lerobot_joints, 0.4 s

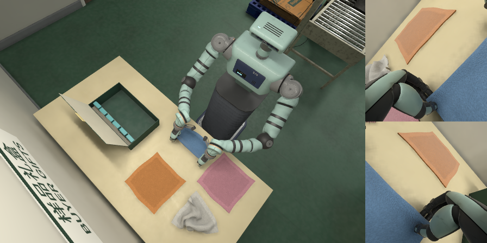R joints 51 15 -24 78 55 -112 72, 577 -108 28, -26 1 -96, 96 -5 -26, 15, tips 13 26 104, 18 53 105, 3 53 105. L joints 58 26 -40 75 66 -99 72, 586 106 27, -26 1 -97, -96 4 26, 12, tips 13 -28 104, 18 -52 105, 3 -52 105. Torso joints 238. Base. Camera 949 142 1257, -35 -22 -91, -65 75 7
{"right_j1.pos": 50.6, "right_j2.pos": 15.0, "right_j3.pos": -23.5, "right_j4.pos": 77.8, "right_j5.pos": 55.0, "right_j6.pos": -111.9, "right_j7.pos": 72.5, "right_grip.pos": 18, "right_thumb_x.pos": 12.6, "right_thumb_y.pos": 25.9, "right_thumb_z.pos": 104.3, "right_index_x.pos": 18.2, "right_index_y.pos": 52.9, "right_index_z.pos": 104.9, "right_middle_x.pos": 3.2, "right_middle_y.pos": 53.3, "right_middle_z.pos": 105.0, "left_j1.pos": 57.9, "left_j2.pos": 25.5, "left_j3.pos": -40.3, "left_j4.pos": 75.3, "left_j5.pos": 66.4, "left_j6.pos": -99.4, "left_j7.pos": 72.1, "left_grip.pos": 14, "left_thumb_x.pos": 12.8, "left_thumb_y.pos": -27.5, "left_thumb_z.pos": 104.1, "left_index_x.pos": 17.7, "left_index_y.pos": -51.7, "left_index_z.pos": 105.4, "left_middle_x.pos": 3.2, "left_middle_y.pos": -51.8, "left_middle_z.pos": 105.0, "t1.pos": 237.6, "forward.pos": 0.0, "left.pos": 0.0, "turn_left.pos": 0.0}

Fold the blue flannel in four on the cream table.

{"right_j1.pos": 52.3, "right_j2.pos": 15.0, "right_j3.pos": -22.9, "right_j4.pos": 76.6, "right_j5.pos": 55.5, "right_j6.pos": -112.1, "right_j7.pos": 71.8, "right_grip.pos": 38, "right_thumb_x.pos": 12.6, "right_thumb_y.pos": 17.9, "right_thumb_z.pos": 104.4, "right_index_x.pos": 17.5, "right_index_y.pos": 60.5, "right_index_z.pos": 104.8, "right_middle_x.pos": 3.2, "right_middle_y.pos": 60.9, "right_middle_z.pos": 105.0, "left_j1.pos": 59.7, "left_j2.pos": 25.1, "left_j3.pos": -39.7, "left_j4.pos": 73.3, "left_j5.pos": 67.2, "left_j6.pos": -99.7, "left_j7.pos": 71.3, "left_grip.pos": 34, "left_thumb_x.pos": 12.8, "left_thumb_y.pos": -19.3, "left_thumb_z.pos": 104.4, "left_index_x.pos": 17.6, "left_index_y.pos": -59.2, "left_index_z.pos": 105.2, "left_middle_x.pos": 3.2, "left_middle_y.pos": -59.3, "left_middle_z.pos": 105.0, "t1.pos": 237.6, "forward.pos": 0.0, "left.pos": 0.0, "turn_left.pos": 0.0}
